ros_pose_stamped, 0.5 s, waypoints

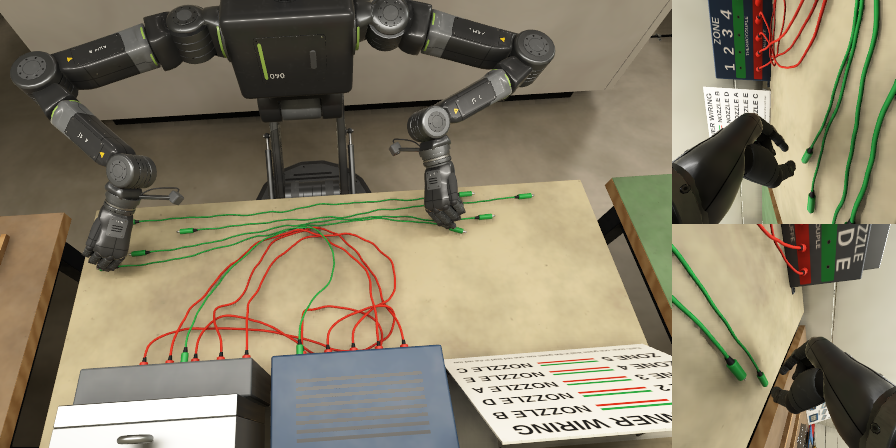R 481 -438 50, 6 -66 -75, 100 9 0, 11, tips 15 28 124, 15 66 126, 7 43 74, -10 41 66, -22 39 59. L 438 345 52, 29 60 -74, -90 44 0, 7, tips 15 -32 124, 16 -64 125, 6 -43 74, -10 -40 66, -21 -39 59. Base. Camera 881 63 887, -47 1 -88, 6 100 -2
right_pose: {position: {x: 0.4806, y: -0.4375, z: 0.0505}, orientation: {x: 0.630, y: 0.690, z: -0.240, w: 0.263}}
right_gripper: {position: 0.0109}
right_thumb: {thumb_x: 0.0153, thumb_y: 0.0284, thumb_z: 0.1241}
right_index: {index_x: 0.0154, index_y: 0.0657, index_z: 0.1258}
right_middle: {middle_x: 0.0066, middle_y: 0.0430, middle_z: 0.0736}
right_ring: {ring_x: -0.0100, ring_y: 0.0406, ring_z: 0.0659}
right_little: {little_x: -0.0217, little_y: 0.0387, little_z: 0.0595}
left_pose: {position: {x: 0.4384, y: 0.3449, z: 0.0523}, orientation: {x: -0.495, y: 0.791, z: 0.191, w: 0.303}}
left_gripper: {position: 0.0065}
left_thumb: {thumb_x: 0.0155, thumb_y: -0.0319, thumb_z: 0.1238}
left_index: {index_x: 0.0156, index_y: -0.0635, index_z: 0.1246}
left_middle: {middle_x: 0.0063, middle_y: -0.0433, middle_z: 0.0736}
left_ring: {ring_x: -0.0098, ring_y: -0.0404, ring_z: 0.0658}
left_little: {little_x: -0.0215, little_y: -0.0394, little_z: 0.0592}
base: {forward: 0.0000, left: 0.0000, turn_left: 0.000}

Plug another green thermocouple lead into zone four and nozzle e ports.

right_pose: {position: {x: 0.4836, y: -0.4416, z: 0.0217}, orientation: {x: 0.611, y: 0.637, z: -0.325, w: 0.339}}
right_gripper: {position: 0.0108}
right_thumb: {thumb_x: 0.0155, thumb_y: 0.0286, thumb_z: 0.1245}
right_index: {index_x: 0.0155, index_y: 0.0653, index_z: 0.1259}
right_middle: {middle_x: 0.0066, middle_y: 0.0430, middle_z: 0.0738}
right_little: {little_x: -0.0214, little_y: 0.0386, little_z: 0.0595}
left_pose: {position: {x: 0.4407, y: 0.3491, z: 0.0224}, orientation: {x: -0.486, y: 0.736, z: 0.260, w: 0.393}}
left_gripper: {position: 0.0027}
left_thumb: {thumb_x: 0.0150, thumb_y: -0.0294, thumb_z: 0.1243}
left_index: {index_x: 0.0146, index_y: -0.0640, index_z: 0.1252}
left_middle: {middle_x: 0.0061, middle_y: -0.0435, middle_z: 0.0747}
left_ring: {ring_x: -0.0098, ring_y: -0.0402, ring_z: 0.0659}
left_little: {little_x: -0.0214, little_y: -0.0394, little_z: 0.0591}
base: {forward: 0.0001, left: 0.0001, turn_left: 0.000}
